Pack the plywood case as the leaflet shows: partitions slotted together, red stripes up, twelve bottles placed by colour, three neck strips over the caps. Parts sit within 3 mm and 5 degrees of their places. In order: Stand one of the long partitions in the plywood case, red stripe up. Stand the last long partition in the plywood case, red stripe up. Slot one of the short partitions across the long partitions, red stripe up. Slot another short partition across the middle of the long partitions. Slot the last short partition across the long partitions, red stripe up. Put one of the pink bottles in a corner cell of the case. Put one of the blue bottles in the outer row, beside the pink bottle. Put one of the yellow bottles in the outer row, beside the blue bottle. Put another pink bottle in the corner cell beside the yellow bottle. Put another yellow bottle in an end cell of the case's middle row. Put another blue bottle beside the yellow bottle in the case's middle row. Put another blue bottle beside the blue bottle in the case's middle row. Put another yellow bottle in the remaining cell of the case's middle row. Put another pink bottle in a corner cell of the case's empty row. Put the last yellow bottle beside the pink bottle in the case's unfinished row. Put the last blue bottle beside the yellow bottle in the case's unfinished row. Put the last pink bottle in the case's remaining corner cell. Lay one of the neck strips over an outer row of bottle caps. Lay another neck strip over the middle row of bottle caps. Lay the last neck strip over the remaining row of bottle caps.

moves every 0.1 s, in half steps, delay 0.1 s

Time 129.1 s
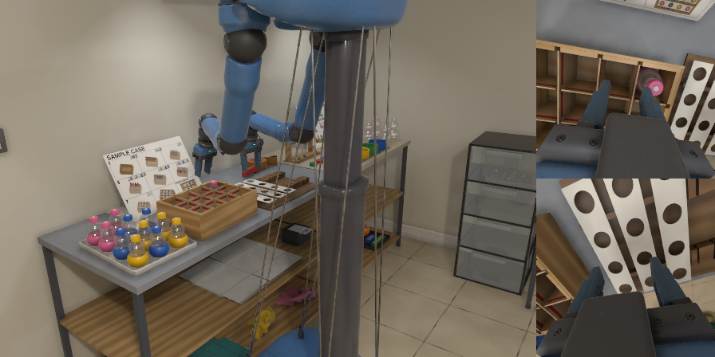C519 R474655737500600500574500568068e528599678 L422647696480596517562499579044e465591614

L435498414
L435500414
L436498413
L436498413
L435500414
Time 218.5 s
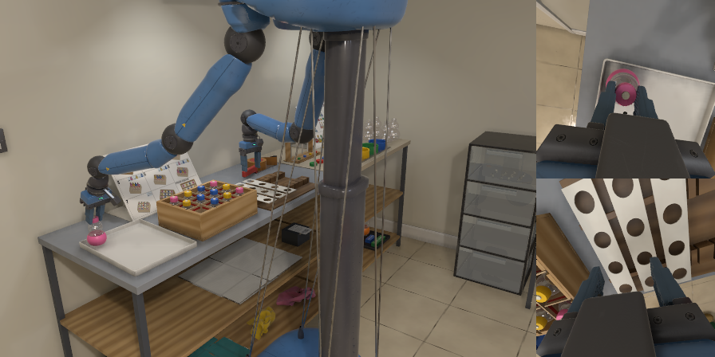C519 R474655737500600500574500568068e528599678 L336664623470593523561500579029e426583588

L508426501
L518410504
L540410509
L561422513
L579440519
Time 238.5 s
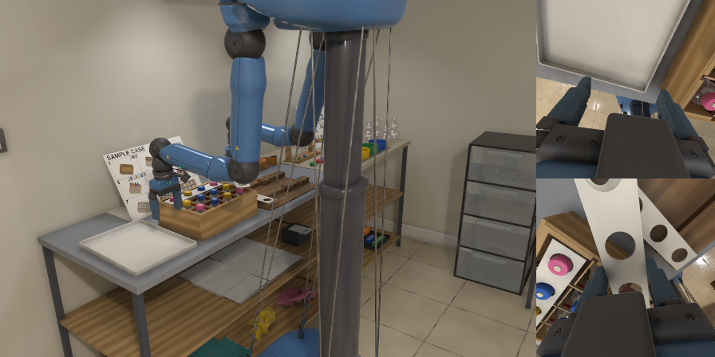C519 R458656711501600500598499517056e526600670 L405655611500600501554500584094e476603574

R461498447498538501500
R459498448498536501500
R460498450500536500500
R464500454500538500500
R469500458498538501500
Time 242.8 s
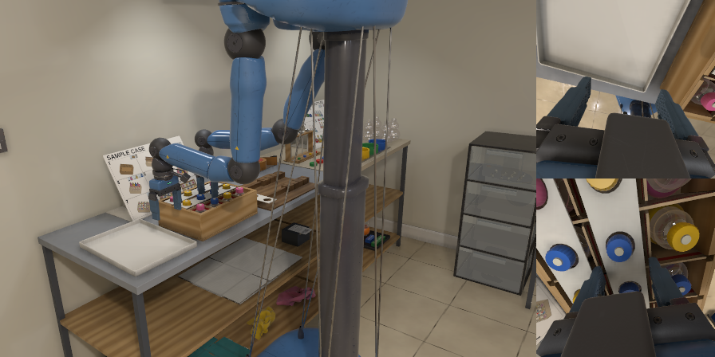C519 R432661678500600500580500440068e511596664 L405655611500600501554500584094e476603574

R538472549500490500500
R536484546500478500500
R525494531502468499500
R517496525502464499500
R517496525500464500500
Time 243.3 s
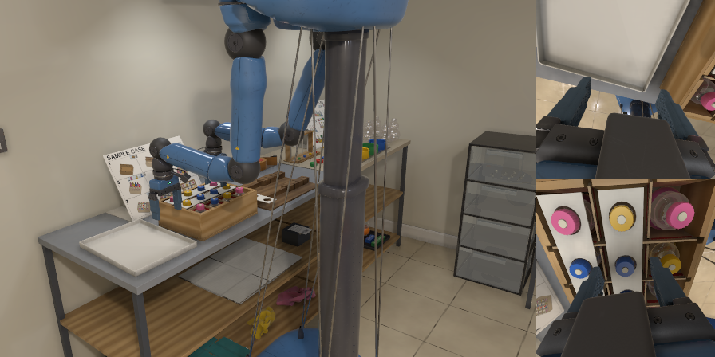C519 R440655688500600500590500456068e517598666 L406655611500600501554500584094e476603574

R521498527500464500500
R522498528502464499500
R524498530502464499500
R526498533500464500500
R527498535500464500500
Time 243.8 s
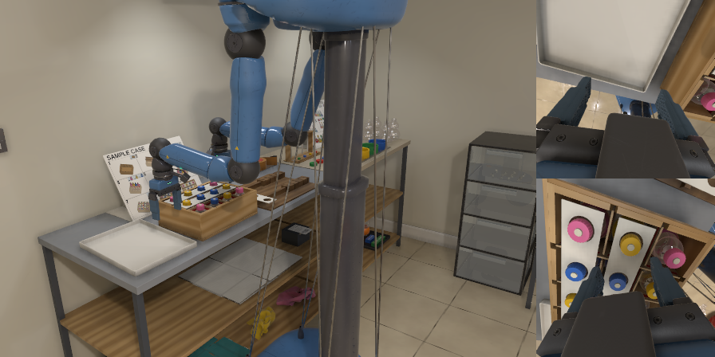C519 R446655696500600500600500490068e521599668 L405655611500600501554500584094e476603574

R527498535500464500500
R529498536500464500500
R529500536502464499500
R528502536502462499500
R528502536500462500500
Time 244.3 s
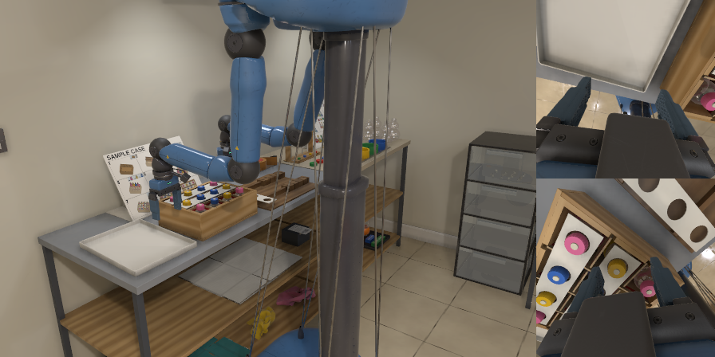C519 R453654705500600500598500522068e524600669 L405655611500600501554500584094e476603574

R526502533500464500500
R521504529502464499500
R518506526502464499500
R519508524500464500500
R516508520500464500500
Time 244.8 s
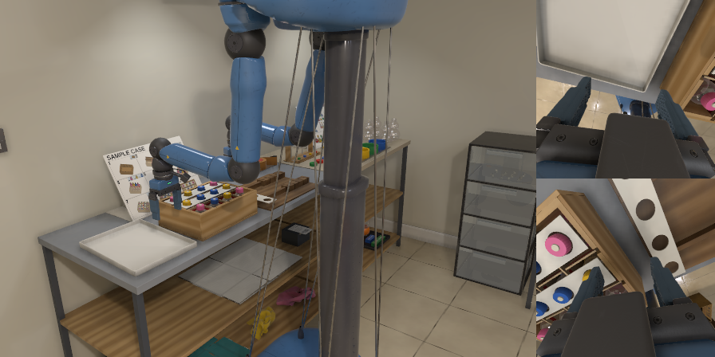C519 R460656715500600500581500558068e527600671 L405655611500600501554500584094e476603574

R516510520500464500500
R522520528500470500500
R529534533500478500500
R530560538502488499500
R527580535
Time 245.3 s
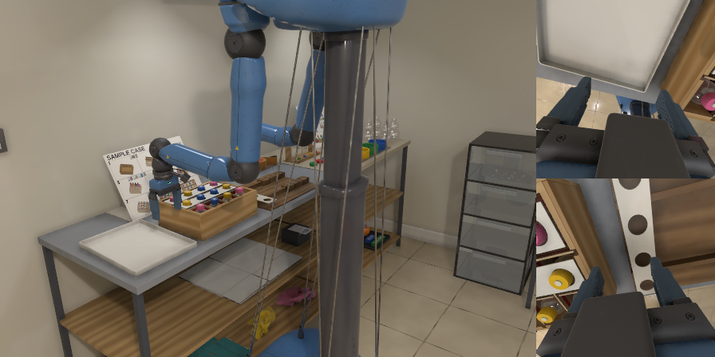C519 R466663722500600500562500578068e528600673 L405655611500600501554500584094e476603574

R517572522
R505554509
R500528503
hold
hold
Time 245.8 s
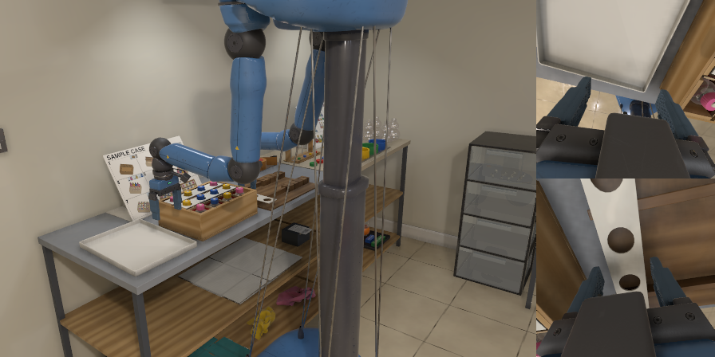C519 R469678727501600500562500578068e527600675 L405655611500600501554500584094e476603574

hold
hold
R500514500
R502528499500500503500
R502524499
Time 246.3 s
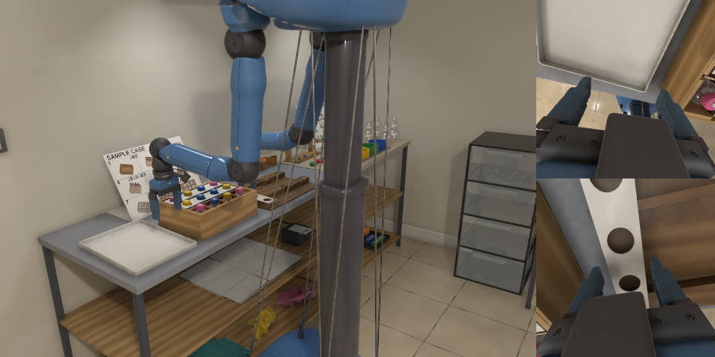C519 R469680726500600500562500578068e527600675 L405655611500600501554500584094e476603574

R500514500
hold
hold
R502500499500500500486
hold
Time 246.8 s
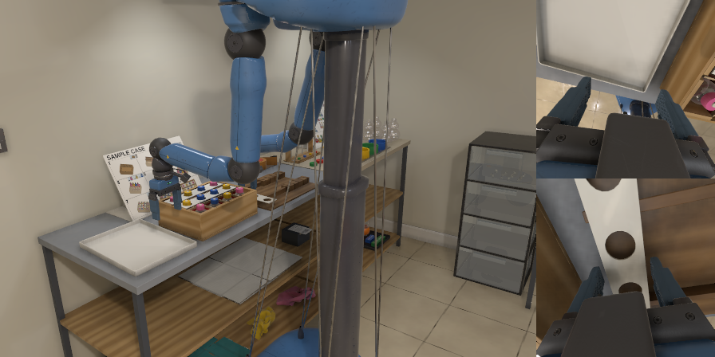C519 R470682726499600500562500578068e527599675 L405655611500600501554500584094e476603574

hold
hold
hold
hold
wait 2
R500476500
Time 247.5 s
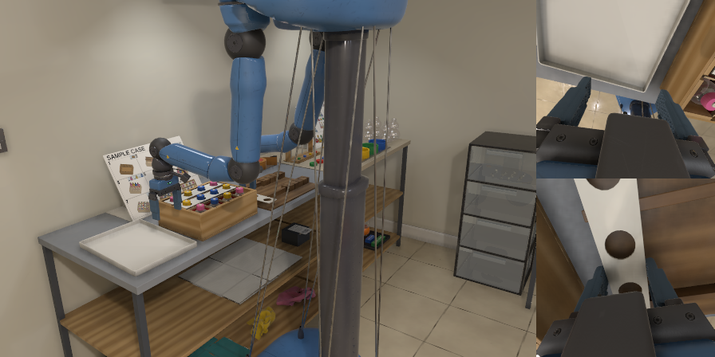C519 R470683726499600500562500578056e527599675 L405655611500600501554500584094e476603574

R498450497
R494428482
R488416466
R482424451500504500500
R480444442499512498500
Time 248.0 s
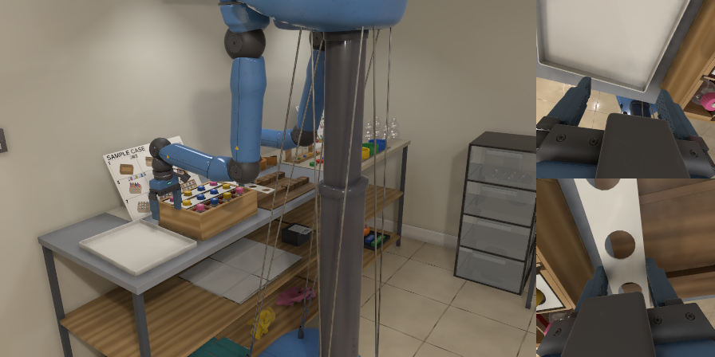C519 R468666721499600500562500578056e530601670 L405655611500600501554500584094e476603574

R483466452499522498500
R487482467500532500500
R489488473498536501500
R489490473498536501500
R489492470500536500500
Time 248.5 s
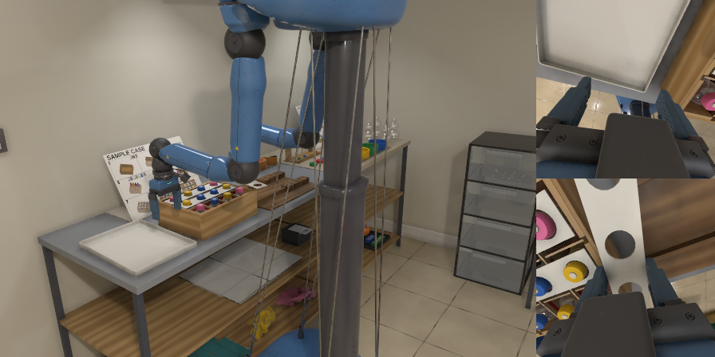C519 R464658711499600501579500562056e531602667 L405655611500600501554500584094e476603574

R488494466499536498500
R487494464500536500500
R486492463500536500500
R485494461498536501500
R483496460498536501500
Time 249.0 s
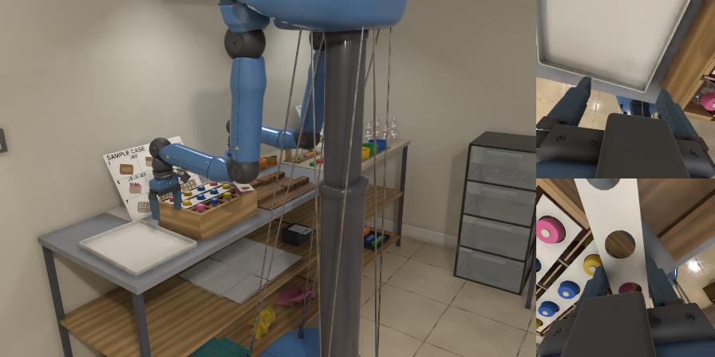C519 R460656701500600501596500527056e532602665 L405655611500600501554500584094e476603574

R484498457500538500500
R484498454500538500500
R484498454500536500500
R484498457500536500500
R485500461498536501500
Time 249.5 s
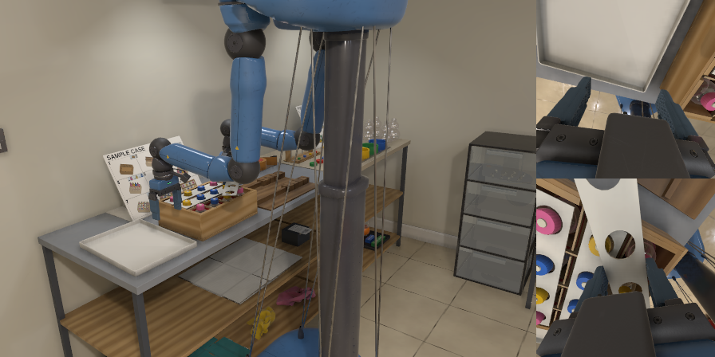C519 R455656688500600501600500492056e531602662 L405655611500600501554500584094e476603574

R487500464498536501500
R488500469500536500500
R489500470500536500500
R491500472500536500500
R489502473500536500500
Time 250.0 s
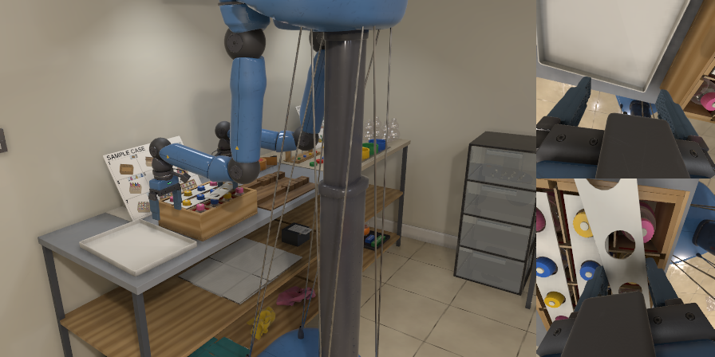C519 R452656680500600501592500461056e530602661 L405655611500600501554500584094e476603574

R487502464498530501500
R484502454498522501500
R482506451500512500500
R482510455
R490506475
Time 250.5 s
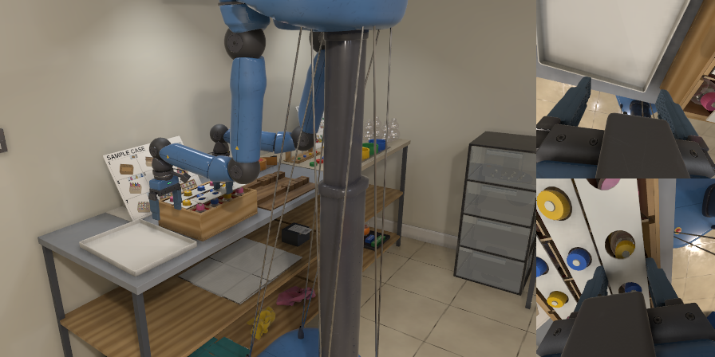C519 R447657668501600501579500439056e526601659 L405655611500600501554500584094e476603574

hold
hold
hold
hold
R499506498
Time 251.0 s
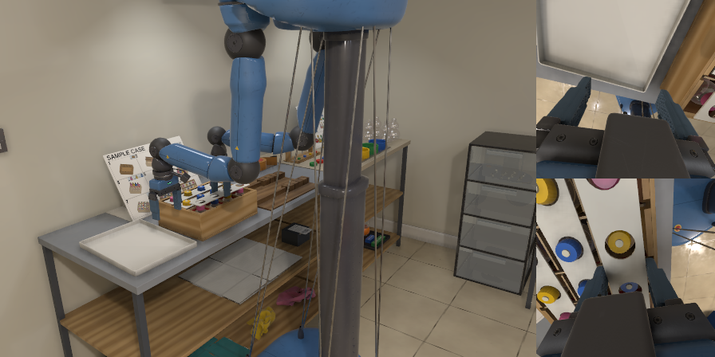C519 R447658666500600501580500439056e526601659 L405655611500600501554500584094e476603574

R499512498497500500500
R499518498496500498500
R500520500496500495500
R500518500
R500512500
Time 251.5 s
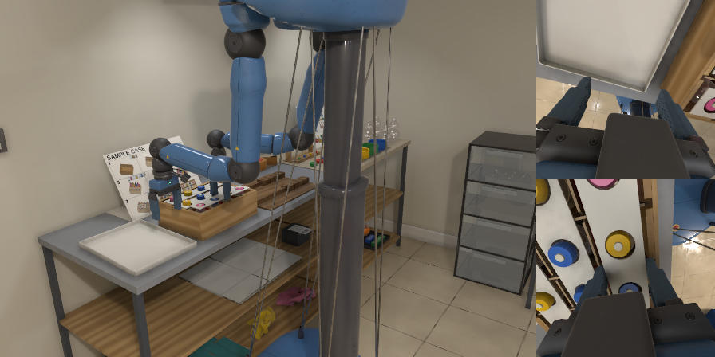C519 R447662666503600498580497439056e524601659 L405655611500600501554500584094e476603574

hold
hold
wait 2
R500500500500500500508
hold
hold
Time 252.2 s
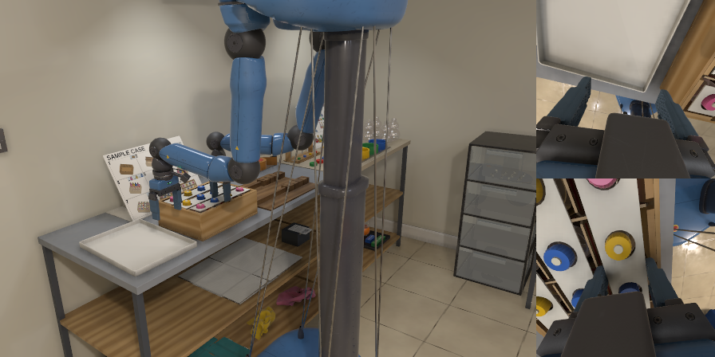C519 R447663666503600498580497439056e524601659 L405655611500600501554500584094e476603574

hold
R500496500
R500480500
R505466503500500500530
R532466521
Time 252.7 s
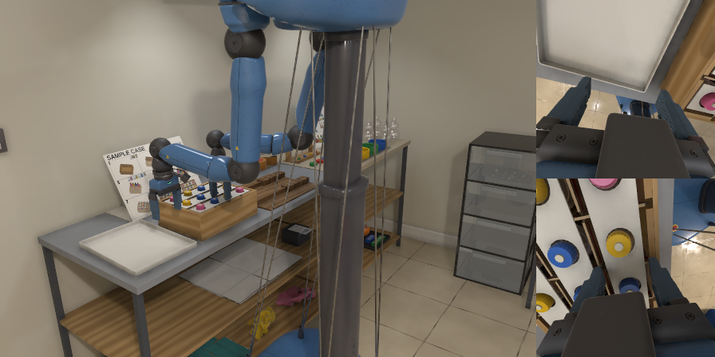C519 R447659666503600498580497439078e525601659 L405655611500600501554500584094e476603574

R559474543
R575484553
R582492555
R582496555
R580498556
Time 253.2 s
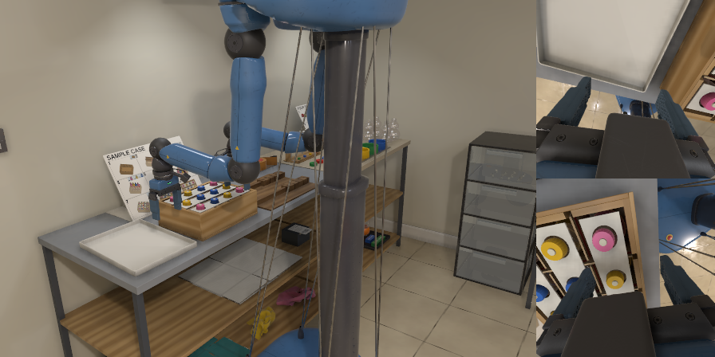C519 R467655680502600498580497439094e542603659 L406655611500600501554500584094e476603574

R580500556
R579500555
R580500556
R580500556
R580500556
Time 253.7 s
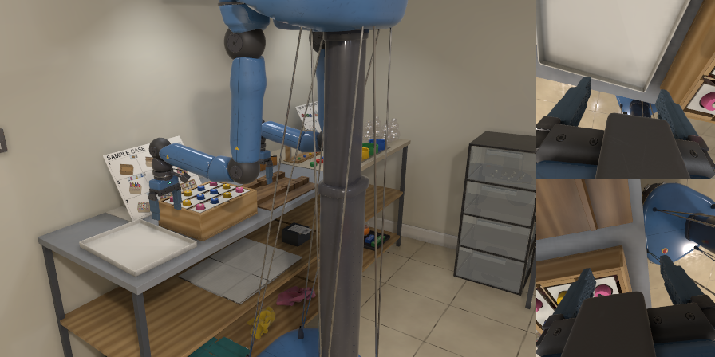C519 R486655694502600498580497439094e552603654 L405655611500600501554500584094e476603574

R575502553
R559502543
R541500529
R520500515
hold
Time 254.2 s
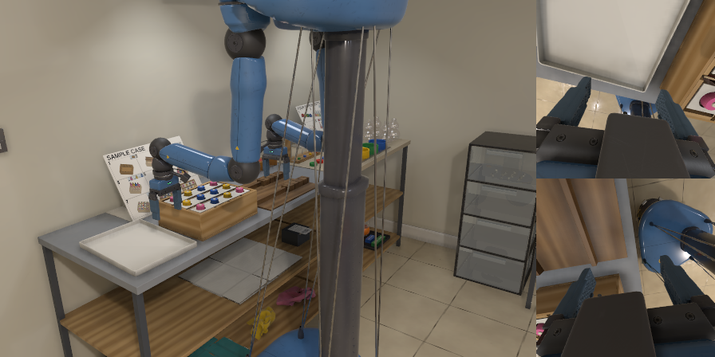C519 R503655705502600498580497440094e555602648 L405655611500600501554500584094e476603574

hold
hold
hold
hold
hold
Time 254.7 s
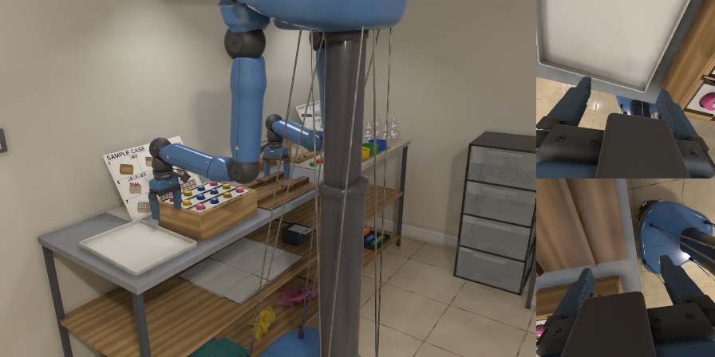C519 R503655705503600498580497439094e555603648 L405655611500600501554500584094e476603574

hold
hold
hold
hold
hold
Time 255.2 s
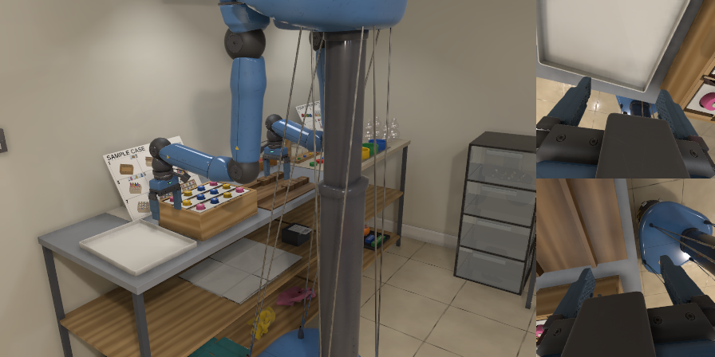C519 R503655705503600498580497439094e555603648 L405655611500600501554500584094e476603574

done
